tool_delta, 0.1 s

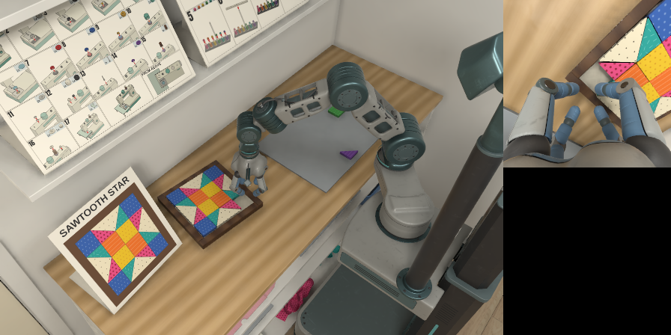R -15 1161 918, -1 100 0, -68 0 74, 45, tips 0 -32 158, 32 0 157, 0 32 157, -32 0 157. Base. Camera 1229, 0 76 65, 100 1 0

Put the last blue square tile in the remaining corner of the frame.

R426501500501499499501t500500500i500500500m500500500r500500500 B500500500
